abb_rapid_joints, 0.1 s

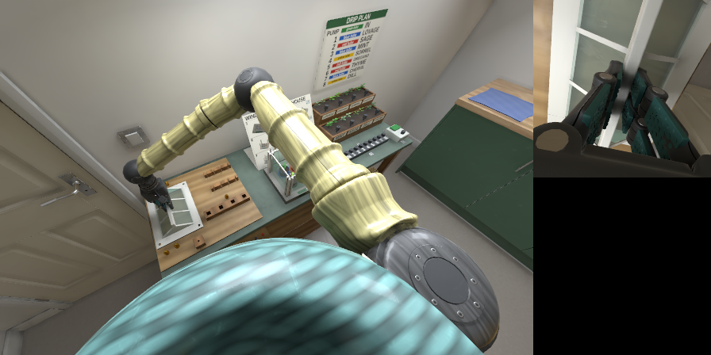R joints 94 3 61 90 -85 -61 79, 668 199 932, 0 0 -100, -9 100 0, 12. Torso joints 825. Base. Head -25 53. Camera 118 -31 1665, 54 -25 -80, -42 -91 0
MoveAbsJ [94.3,3.0,60.5,89.7,-84.7,-60.8,79.1], vmax, fine, tool0;
g_MoveTo 11.8;
Set_torso [825.4];
Set_base [0.0,0.0,0.0];
Set_head [-25.0,53.1];

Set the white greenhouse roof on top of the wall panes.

MoveAbsJ [96.1,3.4,61.0,90.9,-83.4,-61.4,79.1], vmax, fine, tool0;
g_MoveTo 0.0;
Set_head [-24.8,53.0];
